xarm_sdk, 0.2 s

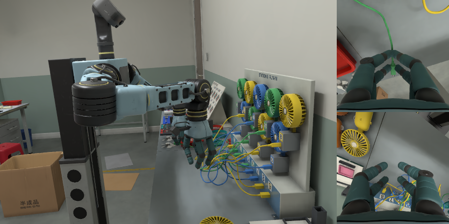R 375 -317 963, 0 0 -100, -48 88 0, 20, tips 19 -18 131, 19 18 131, -19 18 131, -19 -18 131. L 336 86 886, 1 0 -100, -41 -91 0, 0, tips 19 2 130, 19 -7 131, -19 -10 131, -19 11 130. Base. Camera 304 -1063 1288, -2 98 -22, 100 0 -7
right.set_servo_cartesian([375.4, -317.3, 963.4, 180.0, 0.2, -151.5])
right.set_gripper_position(154)
right.move_thumb(18.8, -18.1, 130.9)
right.move_index(18.6, 18.3, 131.0)
right.move_middle(-18.6, 18.0, 131.3)
right.move_ring(-18.6, -18.0, 131.1)
left.set_servo_cartesian([335.8, 85.9, 885.8, -179.9, -0.7, -24.1])
left.set_gripper_position(0)
left.move_thumb(18.7, 2.3, 130.5)
left.move_index(18.6, -6.7, 131.1)
left.move_middle(-18.6, -9.9, 130.6)
left.move_ring(-18.6, 11.0, 130.2)
base.move(0.0, 0.0, 0.0)

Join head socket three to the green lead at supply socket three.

right.set_servo_cartesian([375.4, -317.4, 963.2, 180.0, 0.2, -151.5])
right.set_gripper_position(157)
right.move_thumb(18.8, -18.3, 131.0)
right.move_index(18.6, 18.0, 131.2)
right.move_middle(-18.6, 17.9, 131.3)
right.move_ring(-18.6, -17.9, 131.1)
left.set_servo_cartesian([346.7, 102.3, 917.4, -179.9, 0.0, -59.6])
left.move_thumb(19.1, -30.3, 103.8)
left.move_index(18.6, 38.0, 88.3)
left.move_middle(-18.6, 34.7, 90.2)
left.move_ring(-18.6, -32.9, 91.5)
